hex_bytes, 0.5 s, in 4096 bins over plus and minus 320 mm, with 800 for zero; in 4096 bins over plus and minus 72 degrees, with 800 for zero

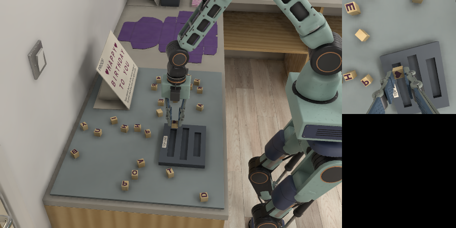R 22 908 1015, -1 100 -1, 100 1 -9, 23. Base. Camera 1793, 1 65 76, 100 -1 0

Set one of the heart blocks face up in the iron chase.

8077EF82C800800800E61800800800
